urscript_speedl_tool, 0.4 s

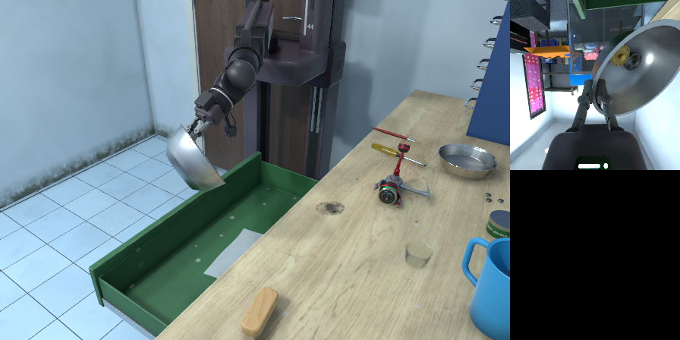R -147 405 775, -58 52 -63, 75 4 -66, 4. Camera 1395, 0 53 85, 100 0 0

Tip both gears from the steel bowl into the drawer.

speedl(in_tool([-0.022, -0.016, 0.002, 0.01, -0.10, -0.05]), a=5)
rq_move(255)
